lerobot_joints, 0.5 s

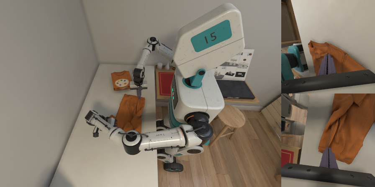R joints 103 43 -108 121 -84 78 -21, 362 -157 838, -4 0 -100, 99 12 -4, 2. L joints 86 15 -104 50 119 -104 -53, 460 145 809, -57 -5 -82, 82 3 -57, 2. Torso joints 287. Base. Camera 309 506 1675, 4 -64 -77, -100 -8 1
{"right_j1.pos": 103.2, "right_j2.pos": 42.7, "right_j3.pos": -108.0, "right_j4.pos": 121.4, "right_j5.pos": -84.0, "right_j6.pos": 78.0, "right_j7.pos": -20.6, "right_grip.pos": 2, "left_j1.pos": 86.5, "left_j2.pos": 15.2, "left_j3.pos": -103.7, "left_j4.pos": 49.6, "left_j5.pos": 118.7, "left_j6.pos": -104.1, "left_j7.pos": -53.0, "left_grip.pos": 2, "t1.pos": 287.5, "forward.pos": 0.0, "left.pos": 0.0, "turn_left.pos": 0.0}

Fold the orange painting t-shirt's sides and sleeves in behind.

{"right_j1.pos": 103.7, "right_j2.pos": 42.9, "right_j3.pos": -107.6, "right_j4.pos": 121.1, "right_j5.pos": -83.3, "right_j6.pos": 78.5, "right_j7.pos": -21.0, "right_grip.pos": 1, "left_j1.pos": 89.4, "left_j2.pos": 18.3, "left_j3.pos": -104.5, "left_j4.pos": 56.5, "left_j5.pos": 119.8, "left_j6.pos": -102.3, "left_j7.pos": -49.7, "left_grip.pos": 0, "t1.pos": 291.2, "forward.pos": 0.0, "left.pos": 0.0, "turn_left.pos": 0.0}
